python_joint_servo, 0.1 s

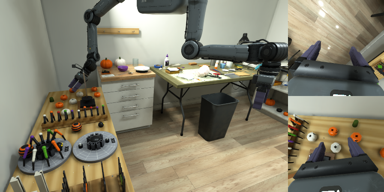R joints 33 57 -110 77 32 -31 -81, 411 -462 856, 71 -18 -69, -24 -97 0, 74. L joints 9 -2 89 102 -40 -99 -146, 159 620 998, 6 5 -100, 99 -10 6, 94. Torso joints 741. Base. Camera 947 604 1297, -72 -55 -42, -62 79 2
right.servo_j([0.574, 0.988, -1.918, 1.338, 0.552, -0.550, -1.411])
right.gripper.move(0.074)
left.servo_j([0.162, -0.031, 1.553, 1.775, -0.691, -1.731, -2.547])
left.gripper.move(0.094)
torso.move(0.741)
base.move(0.000, 0.000, 0.000)

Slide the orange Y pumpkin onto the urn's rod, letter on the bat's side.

right.servo_j([0.649, 0.964, -1.922, 1.193, 0.453, -0.299, -1.443])
left.servo_j([0.162, -0.030, 1.553, 1.774, -0.691, -1.730, -2.547])
